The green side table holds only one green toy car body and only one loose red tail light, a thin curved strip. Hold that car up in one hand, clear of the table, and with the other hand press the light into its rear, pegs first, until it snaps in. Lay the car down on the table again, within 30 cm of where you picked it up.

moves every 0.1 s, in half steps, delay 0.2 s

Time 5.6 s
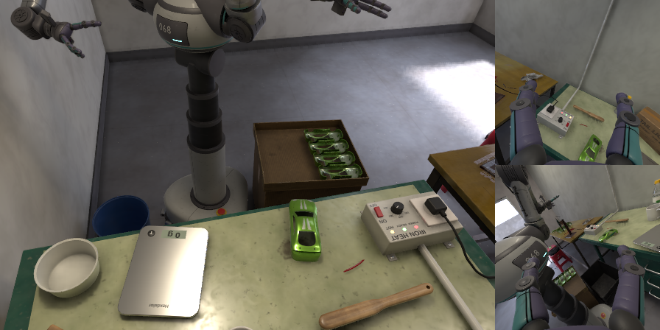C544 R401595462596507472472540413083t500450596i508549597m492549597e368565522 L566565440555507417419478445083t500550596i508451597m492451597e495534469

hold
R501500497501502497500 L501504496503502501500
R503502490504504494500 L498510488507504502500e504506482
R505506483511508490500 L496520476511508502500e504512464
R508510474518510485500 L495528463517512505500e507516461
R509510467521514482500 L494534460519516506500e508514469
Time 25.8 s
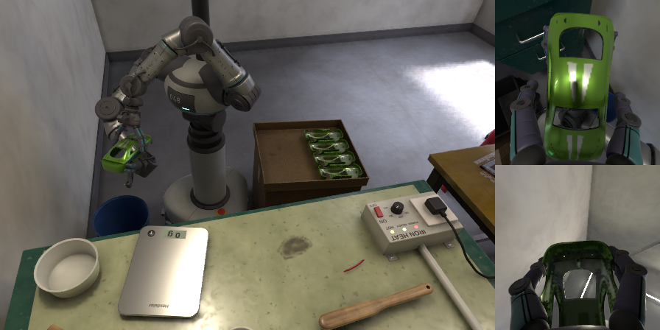C544 R412667422480431430596500473064t500462596i508537597m492538597e387673489 L417665440487585448404502528083t500549597i508451597m492451597e465599482

hold
hold
Li500499499
hold
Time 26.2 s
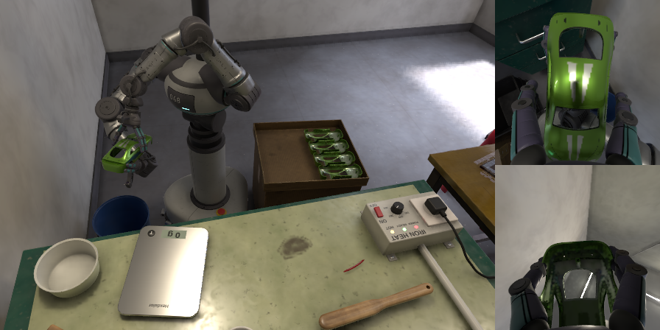C544 R412667422480431430596500473064t500462596i508537597m492538597e387673489 L417665440487585448404502528083t500550596i508451597m492450597e465599482

L501492504
L501480508
L504464516e524484496
L507452525e533480499
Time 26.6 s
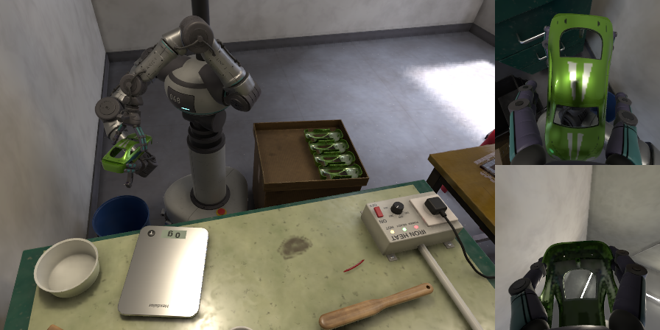C544 R412667422480431430596500473064t500462596i508537597m492538597e387673489 L417663440487585448404502528083t500550596i508451596m492450597e466599483

L508452529
L508460527
L505474520
hold
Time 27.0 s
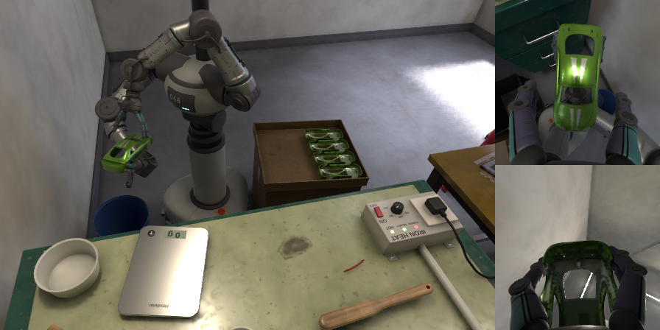C544 R412667422480431430596500473064t500462596i508537597m492538597e387673489 L418653446487585448404502528083t500550596i508450596m492450597e473595484

hold
hold
L505500485500496500500t500497499i500505500m500504500
L511500471498494501500t500493499i500508500m500507500
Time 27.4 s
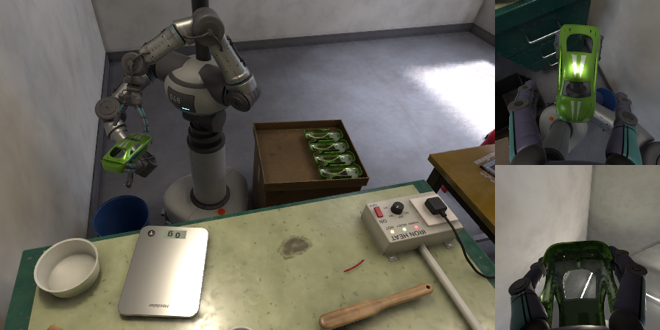C544 R412667422480431430596500473064t500462596i508537597m492538597e387673489 L419652447487585448404502528083t500550596i508450596m492450597e473595485

L518500449494490500500t500491499i500510500m500510500
L528502430492486501500t500490500i500510500m500510500
L534502416492482501500t500491500i500511500m500511500
L539502407489480500500t500492500i500511500m500511500
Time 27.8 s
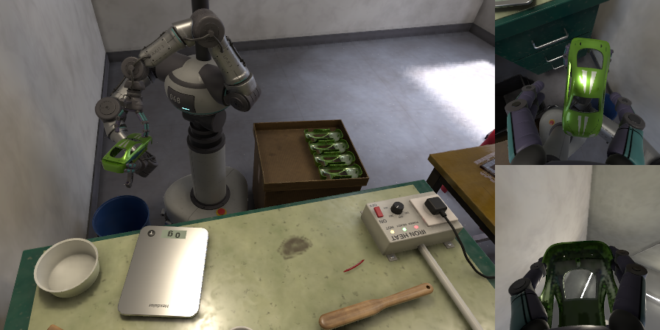C544 R412667422480431430596500473064t500462596i508537597m492538597e387673489 L422652437490583445402502520068t500540596i508461597m492461597e473595482

L543502406487480498500t500494500i500512500m500511500e495508463
L547502407489480498500t500495500i500505500m500504500
L550504408489480500500t500494500i500505500m500504500
L553504411489480500500t500493500m500504500
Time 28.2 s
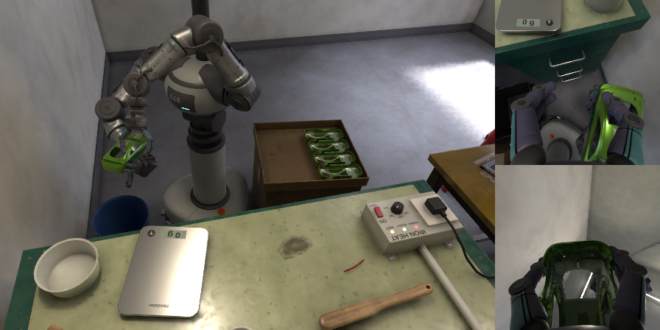C544 R412667422480431430596500473064t500462596i508537597m492538597e387673489 L432653416500578438400504505048t500532596i508474597m492472597e472597474

L556504414489480500500t500501500i500504500
L561504416489482498500t500496500i500508499m500508499
L567504421489482498500t500498500i500501500m500501500e507514459
L573504425489482498500t500496499i500501500m500502499e510514458
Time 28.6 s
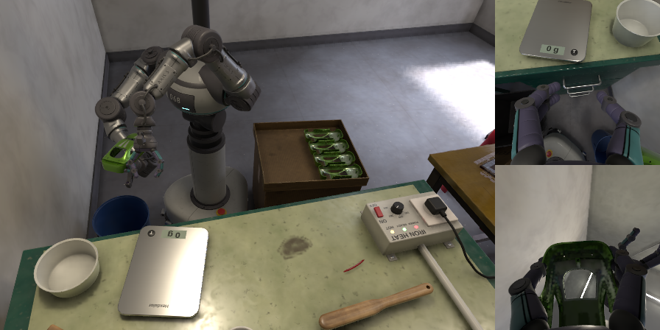C544 R412667422480431430596500473064t500462596i508537597m492538597e387673489 L444654397510573432401504491039t500528596i508478596m492477597e471600466

L577506430490480497500t500498500i500497501m500498500e504516464
L581506435490482495500t500499500e497520469
L585506440490482495500i500498500e494522472
L588508443490482497500e492526473
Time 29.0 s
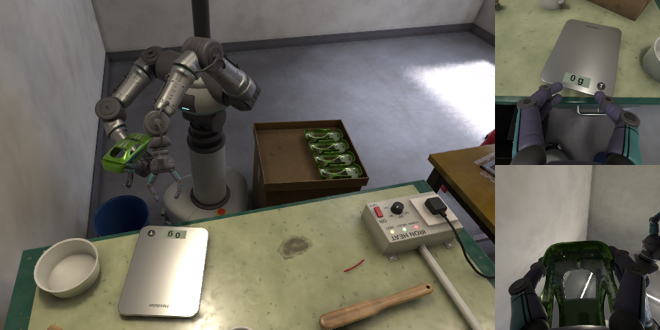C544 R412667422480431430596500473064t500462596i508537597m492538597e387673489 L460655382521567429403506477036t500524596i508477597m492477597e472603458

L590508449492482496500e492528471
L591508452492482494500e495528468
L593508458492482494500e501528466
L597510461492482494500e509530465
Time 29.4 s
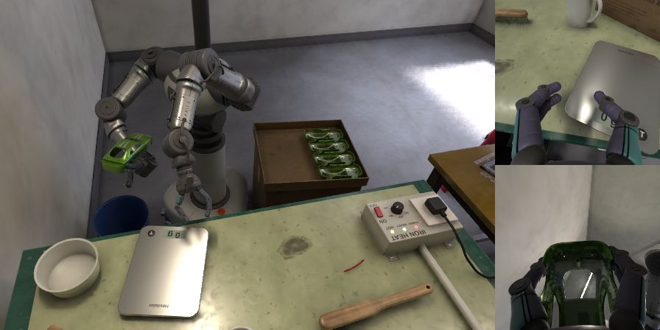C544 R412667422480431430596500473064t500462596i508537597m492538597e387672489 L480657370533562429407507463036t500524596i508477597m492477597e471609452

L599510467492484494500e512532464
L601510472492484494500
L600510477492484494500
L601512481492482494500
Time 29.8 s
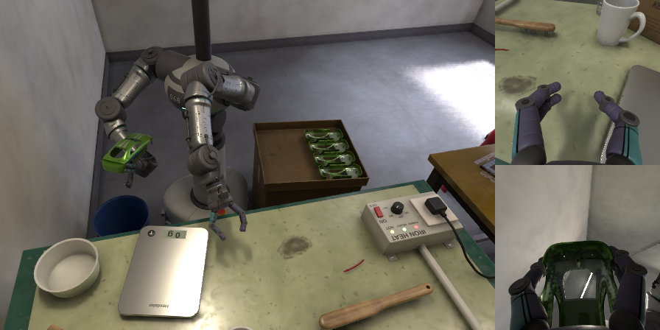C544 R412667422480431430596500473064t500462596i508537597m492538597e387673489 L501659362544556430413508452036t500524596i508476597m492477597e474615444

L603512486494482494500
L604510493494484494500
L603510497494484494500
L604512499494484494500
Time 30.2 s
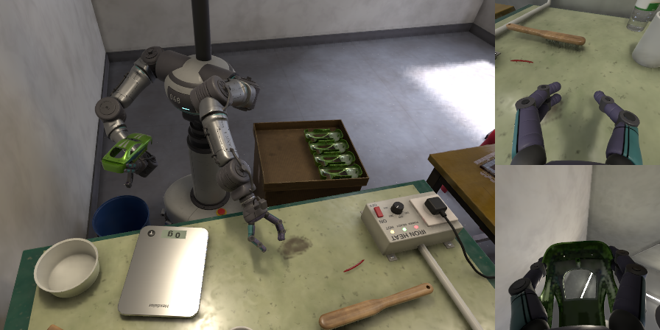C544 R412667422480431430596500473064t500462596i508537597m492538597e387673489 L523662359555551433420509441036t500524596i508476597m492477597e481621437

L604512501494484494500
L604512501495484493500
L599516498495486493500
L592522495494488494500
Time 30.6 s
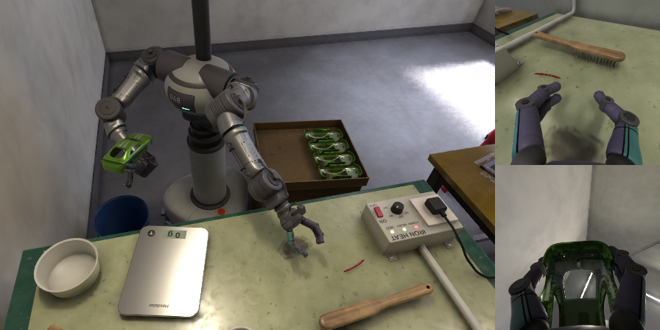C544 R412667422480431430596500473064t500462596i508537597m492538597e387673489 L546664359565545438428509431036t500524596i508476597m492477597e492628431

L572528487496492495500
L549530482499496498500
L530526483500498500500
L519518487
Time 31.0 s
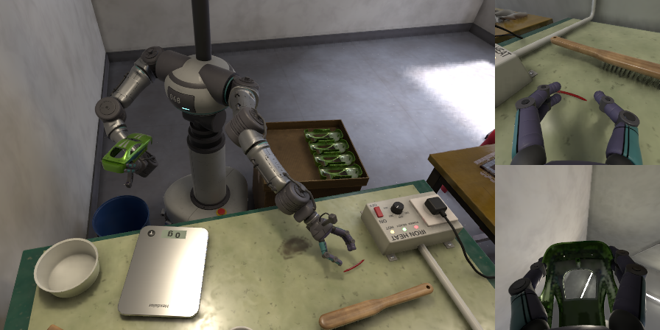C544 R412667422480431430596500473064t500462596i508537597m492538597e387673489 L562670356570541442433510427036t500524596i508476597m492477597e505638428

L510510492
hold
hold
hold
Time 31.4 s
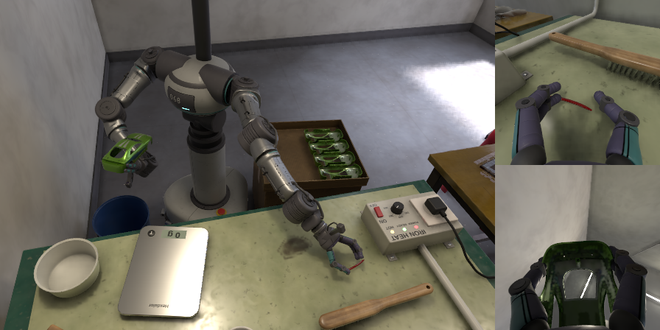C544 R412667422480431430596500473064t500462596i508537597m492538597e387673489 L564673354570541442433510426036t500524596i508476597m492477597e510644428

L500508500498502501500
L502518499497502499500
L502520499
L500516500
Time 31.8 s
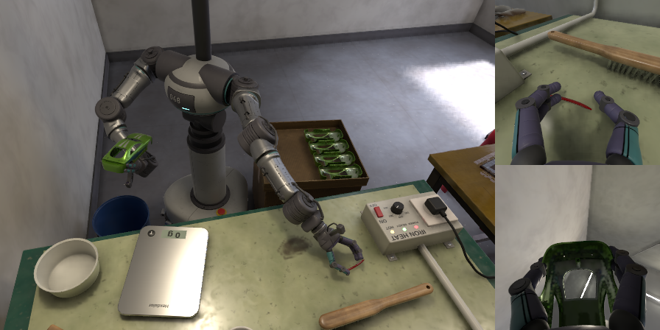C544 R412667422480431430596500473064t500462596i508537597m492538597e387673489 L565675354570541441432509427036t500524596i508476597m492477597e510645428

L500512500
L500510500
hold
hold
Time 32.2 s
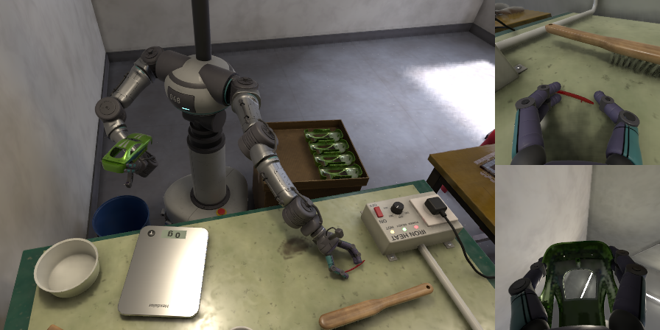C544 R412667422480431430596500473064t500462596i508537597m492538597e387673489 L565677354570540441432509427037t500524596i508476597m492477597e510647428

L501504502
hold
hold
hold
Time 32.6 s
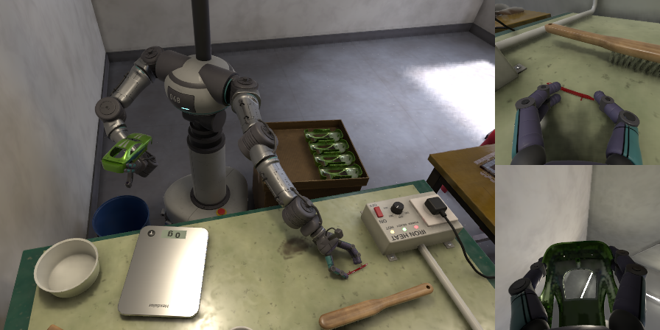C544 R412667422480431430596500473064t500462596i508537597m492538597e387673489 L565677354570540441432510427037t500524596i508476597m492476597e510647428

L500494500t500503500i500496500m500496500
L503484501501502502500t500507500i500493500m500491500
L504478501501510504500t500510500i500490500m500488500
L507484502504518505500t500511500i500489500m500489500
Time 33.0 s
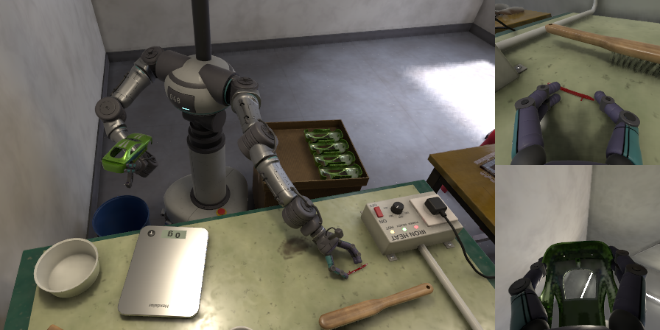C544 R412667422480431430596500473064t500462596i508537597m492538597e387673489 L565676354569541440432510427042t500527596i508473597m492473597e510646428

L510494503508524506500t500512500i500488500m500490500
L512500504511530507500t500510500i500490500m500492500
L511502502511532507500
L511502502509530507500m500497500
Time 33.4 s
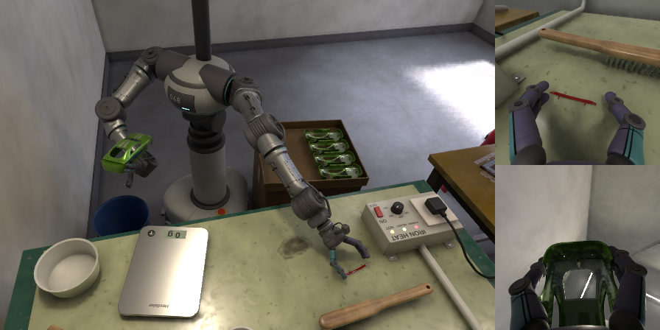C544 R412667422480431430596500473064t500462596i508537597m492538597e387673489 L566674354557547432420510440069t500541596i508460597m492460597e516638430

L509502501508528506500
L507502502506526506500
Ri500472496 L507498502503516503500
hold
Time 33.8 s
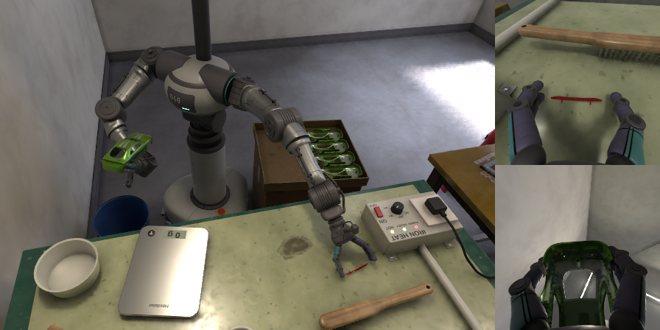C544 R412667422480431430596500473064t500462596i508537597m492538597e387673489 L568675355539554425409509459075t500544596i508457597m492457597e529638436

hold
hold
L498500501
hold
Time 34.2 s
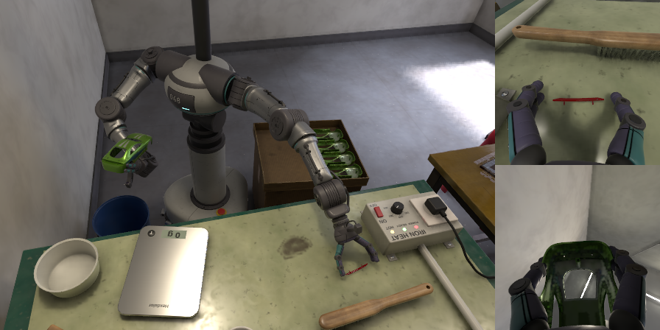C544 R412667422480431430596500473064t500462596i508537597m492538597e387673489 L569675355537554425408509461075t500544596i508457597m492457597e530639436

hold
hold
L500504500
L500508500
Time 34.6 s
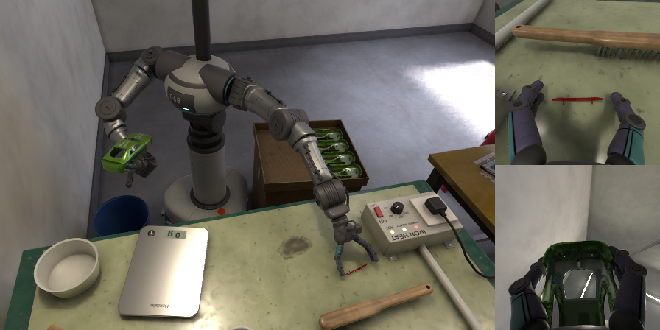C544 R412667422480431430596500473064t500462596i508537597m492538597e387673489 L568675355537554424408509461075t500544596i508457597m492457597e530638436

L499510498
L499510498
hold
hold
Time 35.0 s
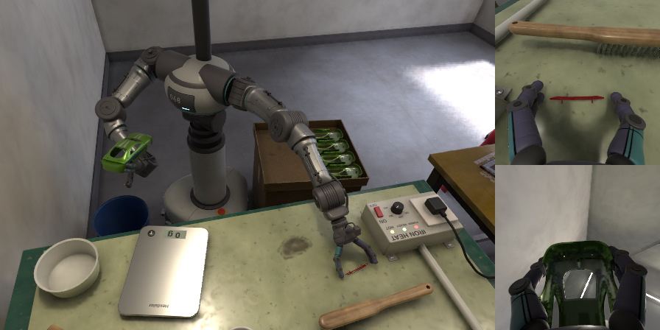C544 R412667422480431430596500473064t500462596i508537597m492538597e387673489 L568677354537554424408509461075t500544596i508457597m492457597e530640436

hold
Lt500496500i500503500m500503500
Lt500495501i500502501
Lt500490501i500506501m500506501
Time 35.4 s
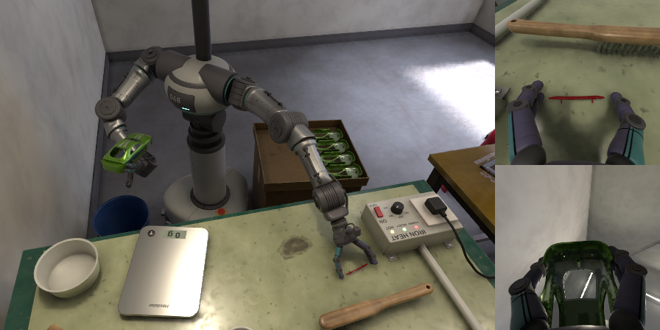C544 R412667422480431430596500473064t500462596i508537597m492538597e387673489 L568677354537554424408509461074t500544596i508458597m492458597e530640436

Lt500484501i500510501m500510501
Lt500484501i500511501m500511502
Lt500487499i500509500m500509500
Lt500511499i500494499m500493499
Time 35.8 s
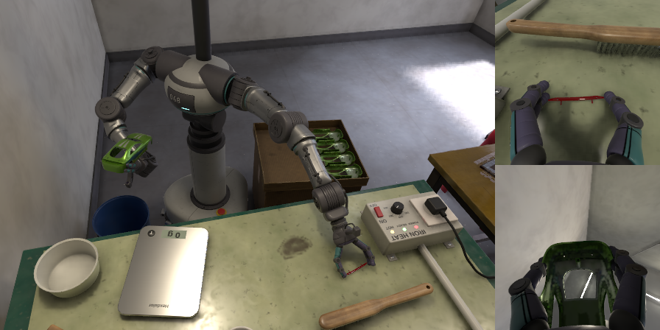C544 R412667422480431430596500473064t500462596i508537597m492538597e387673489 L568677354537554424408509461052t500531597i508467598m492467598e530640436

Lm500491498
Lt500513499m500490498
Lt500508498i500496499m500496499
Lt500506498m500499500
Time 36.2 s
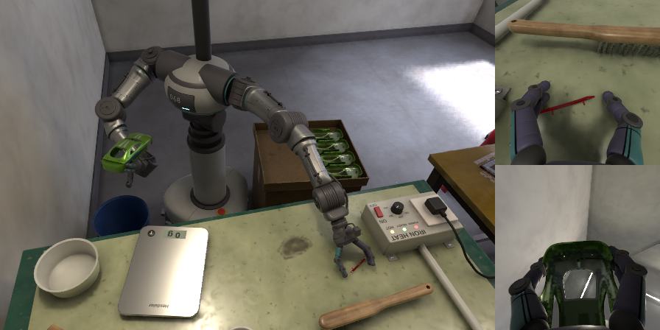C544 R412667422480431430596500473064t500462596i508537597m492538597e387673489 L568677354537554424408509461065t500538597i508462598m492461597e530640436

Lm500501500
hold
L500494500t500504499i500497500m500499500
L500484500t500505500m500497501
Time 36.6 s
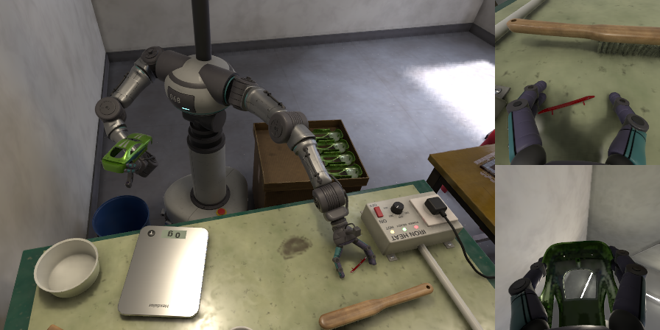C544 R412667422480431430596500473064t500462596i508537597m492538597e387673489 L568677354537554424408509461070t500542595i508461597m492460596e530640436

L499478503500494500500t500502501i500497500
L501482508500482500500t500499501m500499500
L504490511500470500500t500497501
L504494511500464500500
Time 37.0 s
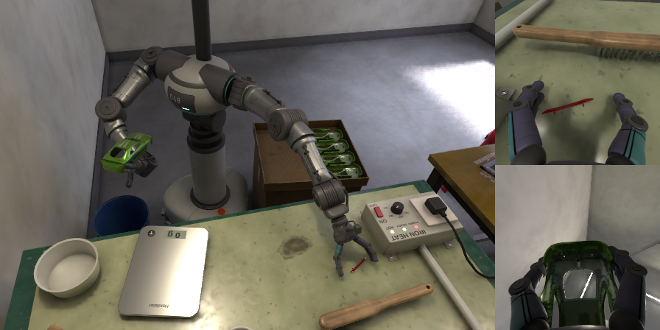C544 R412667422480431430596500473064t500462596i508537597m492538597e387673489 L568674355542554427411509456077t500546596i508458597m492457597e528637435

L503502509500470500500
L502510506500482500500
L501516504500492500500
L501514502
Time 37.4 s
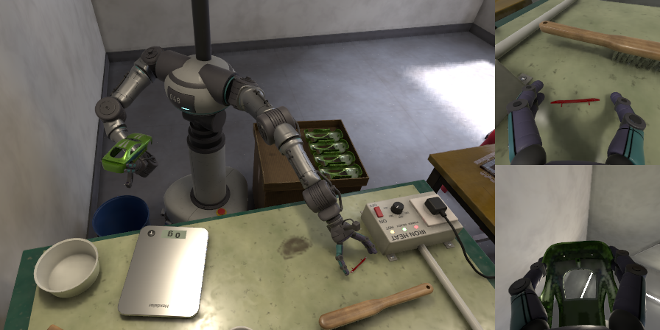C544 R412667422480431430596500473064t500462596i508537597m492538597e387673489 L569675357556554437422509439075t500543596i508457597m492458597e521637432

L501510502
hold
hold
hold
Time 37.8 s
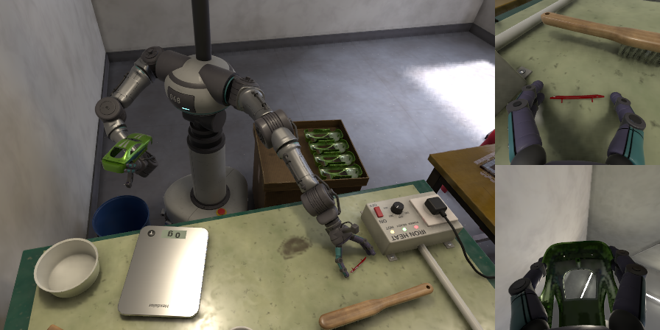C544 R412667422480431430596500473064t500462596i508537597m492538597e387673489 L570677357556554438422509438075t500543596i508457597m492458597e520639431

hold
hold
Lt500497500i500503500m500503500
Lt500495500i500504500m500505500
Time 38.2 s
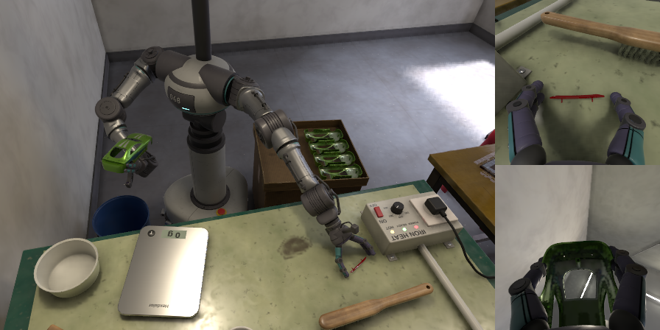C544 R412667422480431430596500473064t500462596i508537597m492538597e387673489 L570677357556554438422509438075t500543596i508457597m492458597e520639431

L502498499i500504500m500505500
Lt500497500i500504500m500505500
Lt500498500i500504500m500504500
Lt500498500i500504500
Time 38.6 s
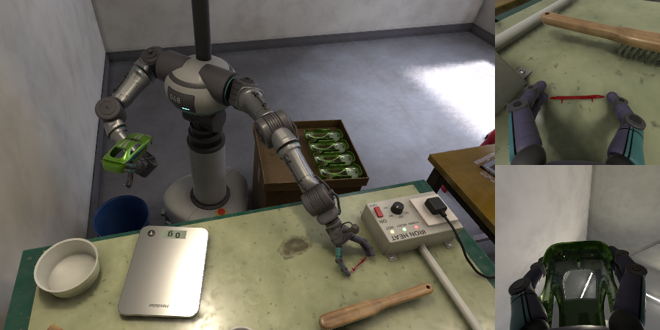C544 R412667422480431430596500473064t500462596i508537597m492538597e387673489 L570677357556554438422509438065t500539596i508462597m492463597e521639431

Lt500498500
Lt500499500m500502500
Lt500497500i500503500m500505500
Li500503500
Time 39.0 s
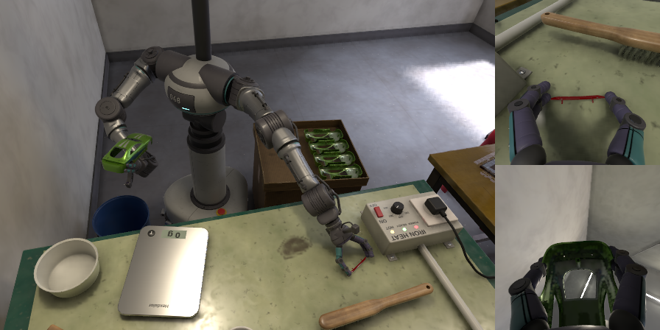C544 R412667422480431430596500473064t500462596i508537597m492538597e387673489 L570677357556554438422509438060t500537596i508465597m492465597e521639431

Lt500496500i500504500m500505500
L500500500t500496500m500502500
Lt500501500i500498500m500497500
Lt500502500
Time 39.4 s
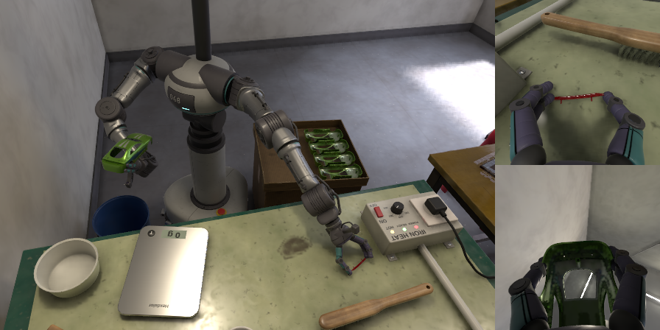C544 R412667422480431430596500473064t500462596i508537597m492538597e387673489 L570677357556554438422509438053t500533596i508469597m492470597e521639431

hold
hold
hold
R500500500500500500500
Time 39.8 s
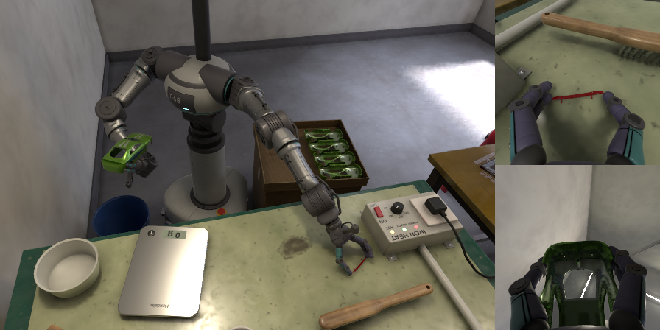C544 R412667422480431430596500473064t500462596i508537597m492538597e387673489 L570677357556554438422509438057t500535596i508466597m492466597e521639431

hold
hold
hold
L500494500
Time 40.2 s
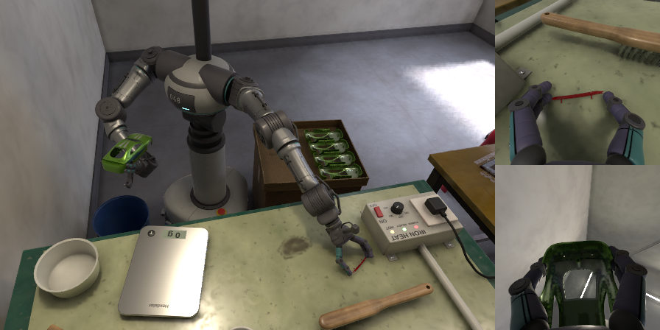C544 R412667422480431430596500473064t500462596i508537597m492538597e387673489 L570677357556554438422509438057t500535596i508466597m492466597e521639431

L500488500
L501486497496502495500
L504486492492504490500
L505494485490504484500
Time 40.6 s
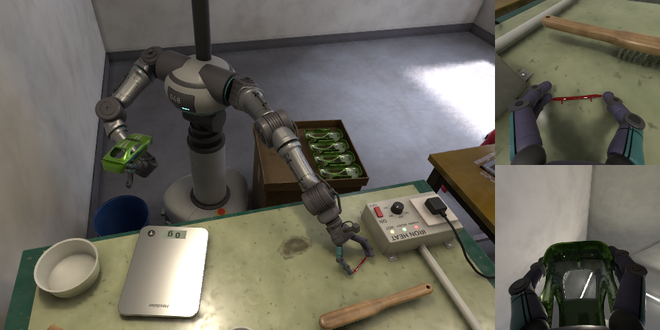C544 R412667422480431430596500473064t500462596i508537597m492538597e388673489 L570675357557553437422509438057t500535596i508466597m492466597e520638431

L507502483489504483500
R500498500 L502504489492504490500
hold
hold
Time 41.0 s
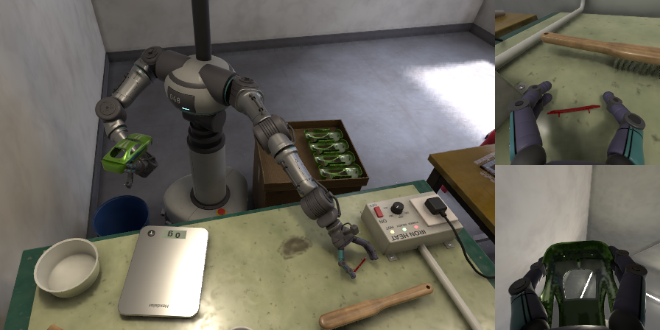C544 R412667422480431430596500473064t500462596i508537597m492538597e388673489 L571675354559543432421513440057t500535596i508466597m492466597e519643430

hold
hold
L502502499501504497500t500495500i500503500m500504500
L503504497503508497500t500493500i500505500m500505500
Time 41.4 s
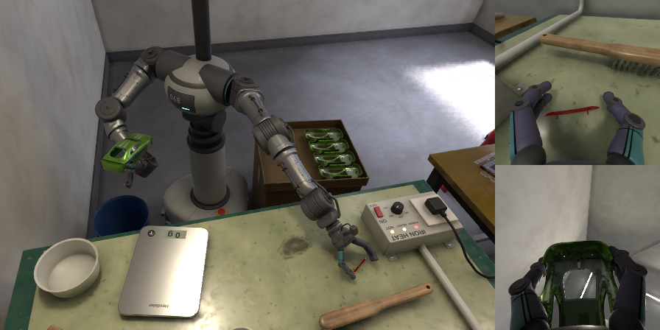C544 R412667422480431430596500473064t500462596i508537597m492538597e387673489 L571675354559542431421513440057t500535596i508466597m492466597e519643430

L504506499501508497500m500505500
L502506499t500498500i500505500m500505500
L500508500i500505500m500505500
L501508502t500499500
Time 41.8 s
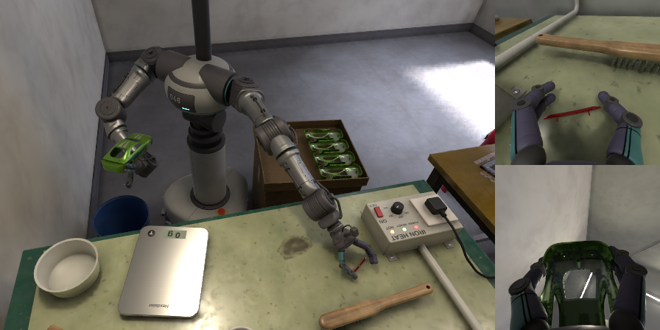C544 R412667422480431430596500473064t500462596i508537597m492538597e387673489 L571676353557542429419515444046t500529596i508471597m492471597e521644431

L501504502t500498500
Lt500497500
Lt500497500i500504500m500504500
Lt500499500i500501500m500501500
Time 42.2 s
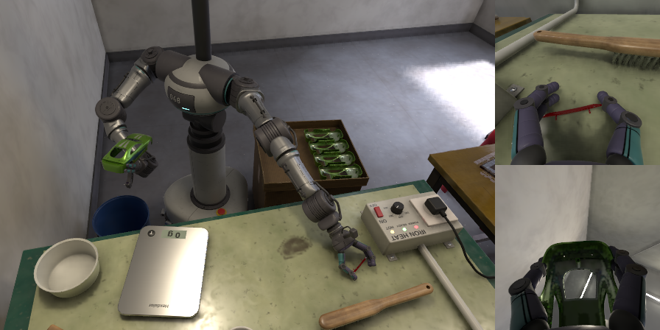C544 R412667422480431430596500473064t500462596i508537597m492538597e387673489 L571677353557542429419515444041t500527596i508475597m492475597e521645431

Lt500499500
Li500499500m500499500
Lm500499500
hold
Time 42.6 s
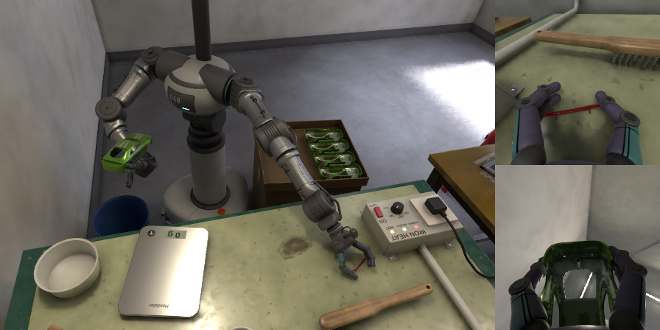C544 R412667422480431430596500473064t500462596i508537597m492538597e387673489 L571677353557542429419515444039t500526596i508476597m492476597e521645431

hold
L501498502503500501500
L499498504506502504500
L497498510506504506500
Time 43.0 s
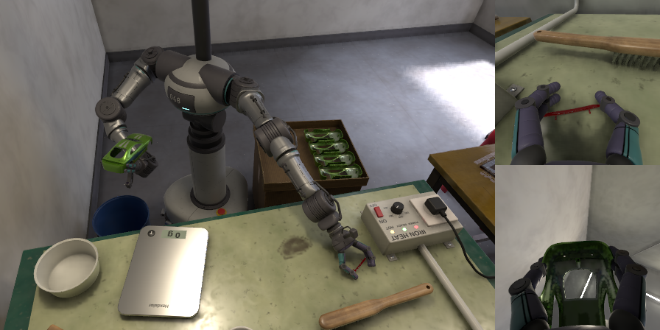C544 R412667422480431430596500473064t500462596i508537597m492538597e387673489 L571677353557543429419515444039t500526596i508476597m492476597e521645431

L496498512509506507500
L497498514512506509500
L495498517514506510500
Rt500538492i500473496m500467497 L495498515514508510500
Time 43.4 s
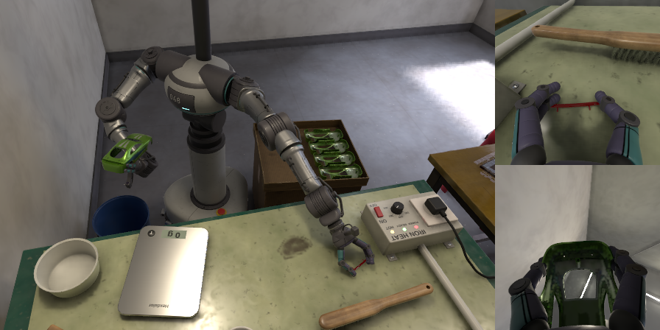C544 R412667422480431430596500473064t500462596i508537597m492538597e387673489 L571677356552550431416514448039t500526596i508476597m492476597e523640432

L495498515514508510500
L495498515513506508500
L495498515513506508500
L495498515513508508500
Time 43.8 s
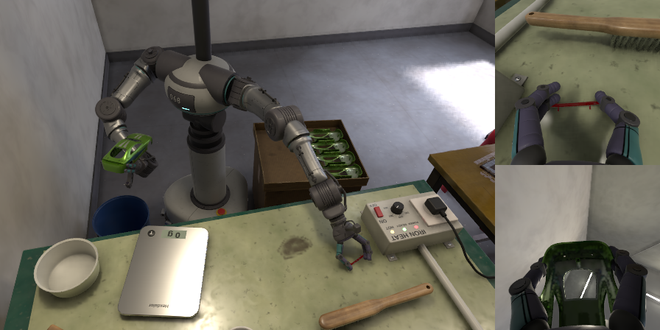C544 R412667422480431430596500473064t500462596i508537597m492538597e387673489 L569677359544561434412513454039t500526596i508476597m492476597e527635435

L497498516513508508500
L495498515513508508500
L495500515512508509500
L496500512508506506500
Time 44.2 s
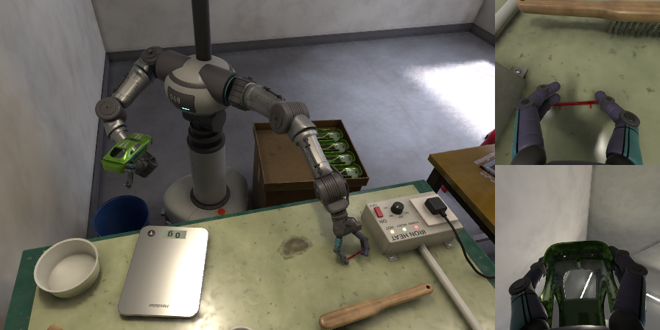C544 R412667422480431430596500473064t500462596i508537597m492538597e387673489 L568677362537570438409513460039t500526596i508476597m492476597e531633438

L497498510506504504500
hold
hold
L500500500
